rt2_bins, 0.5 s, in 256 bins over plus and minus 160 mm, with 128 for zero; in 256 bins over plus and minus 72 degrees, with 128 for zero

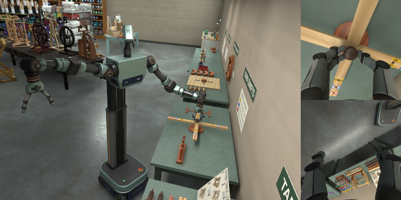R 262 -811 596, 0 0 -100, 0 100 0, 126, tips 0 -75 146, 12 74 147, -12 74 147. L 523 497 115, 0 0 -100, 70 72 0, 24, tips 0 22 145, 12 -20 146, -12 -19 146. Base. Camera 1415 -1146 1170, -62 66 -43, 71 70 5

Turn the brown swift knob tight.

0 128 128 128 128 128 128 0 128 128 128 128 128 128 128 128 128 128 127 128 129 128 111 237 128 128 128 128 128 128 128 128 128 128 128 128
